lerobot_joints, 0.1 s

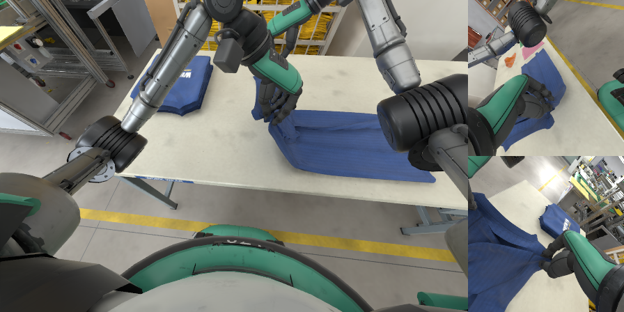R joints 79 13 -37 55 78 -97 -58, 605 -62 1006, -1 0 -100, 0 100 0, 0, tips 16 36 124, 21 48 125, 8 47 126, -13 47 122, -28 49 109. L joints 60 16 -42 111 74 -96 -15, 390 -52 1006, -2 0 -100, -1 100 0, 0, tips 14 -39 125, 26 -52 125, 4 -54 126, -12 -47 122, -27 -50 110. Torso joints 238. Base. Head 6 53. Camera 129 7 1272, 49 6 -87, 10 -100 -1
{"right_j1.pos": 79.4, "right_j2.pos": 12.6, "right_j3.pos": -37.2, "right_j4.pos": 54.6, "right_j5.pos": 78.0, "right_j6.pos": -96.7, "right_j7.pos": -57.7, "right_grip.pos": 0, "right_thumb_x.pos": 15.8, "right_thumb_y.pos": 35.5, "right_thumb_z.pos": 123.7, "right_index_x.pos": 21.0, "right_index_y.pos": 47.7, "right_index_z.pos": 124.8, "right_middle_x.pos": 7.7, "right_middle_y.pos": 47.0, "right_middle_z.pos": 125.7, "right_ring_x.pos": -12.7, "right_ring_y.pos": 47.2, "right_ring_z.pos": 121.8, "right_little_x.pos": -27.7, "right_little_y.pos": 48.6, "right_little_z.pos": 109.0, "left_j1.pos": 60.0, "left_j2.pos": 15.7, "left_j3.pos": -42.2, "left_j4.pos": 111.2, "left_j5.pos": 73.6, "left_j6.pos": -96.3, "left_j7.pos": -15.5, "left_grip.pos": 0, "left_thumb_x.pos": 14.3, "left_thumb_y.pos": -38.8, "left_thumb_z.pos": 124.9, "left_index_x.pos": 26.3, "left_index_y.pos": -52.2, "left_index_z.pos": 125.1, "left_middle_x.pos": 4.3, "left_middle_y.pos": -54.2, "left_middle_z.pos": 125.7, "left_ring_x.pos": -12.4, "left_ring_y.pos": -47.4, "left_ring_z.pos": 121.5, "left_little_x.pos": -27.3, "left_little_y.pos": -49.5, "left_little_z.pos": 109.6, "t1.pos": 237.5, "forward.pos": 0.0, "left.pos": 0.0, "turn_left.pos": 0.0, "pan.pos": 5.7, "tilt.pos": 52.7}

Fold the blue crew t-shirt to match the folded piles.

{"right_j1.pos": 79.2, "right_j2.pos": 13.0, "right_j3.pos": -37.0, "right_j4.pos": 54.7, "right_j5.pos": 78.1, "right_j6.pos": -96.8, "right_j7.pos": -58.0, "right_grip.pos": 0, "right_thumb_x.pos": 18.8, "right_thumb_y.pos": 66.3, "right_thumb_z.pos": 109.6, "right_index_x.pos": 18.7, "right_index_y.pos": 29.5, "right_index_z.pos": 115.7, "right_middle_x.pos": 5.4, "right_middle_y.pos": 38.5, "right_middle_z.pos": 120.7, "right_ring_x.pos": -12.7, "right_ring_y.pos": 47.1, "right_ring_z.pos": 121.8, "right_little_x.pos": -27.0, "right_little_y.pos": 48.5, "right_little_z.pos": 108.9, "left_j1.pos": 60.2, "left_j2.pos": 15.3, "left_j3.pos": -42.6, "left_j4.pos": 110.9, "left_j5.pos": 73.3, "left_j6.pos": -96.3, "left_j7.pos": -15.3, "left_grip.pos": 0, "left_thumb_x.pos": 19.2, "left_thumb_y.pos": -72.3, "left_thumb_z.pos": 108.4, "left_index_x.pos": 20.0, "left_index_y.pos": -36.7, "left_index_z.pos": 117.9, "left_middle_x.pos": 4.8, "left_middle_y.pos": -43.3, "left_middle_z.pos": 120.6, "left_ring_x.pos": -12.0, "left_ring_y.pos": -46.7, "left_ring_z.pos": 121.8, "left_little_x.pos": -27.2, "left_little_y.pos": -49.5, "left_little_z.pos": 109.6, "t1.pos": 237.5, "forward.pos": 0.0, "left.pos": -5.7, "turn_left.pos": 0.0, "pan.pos": 5.7, "tilt.pos": 52.6}
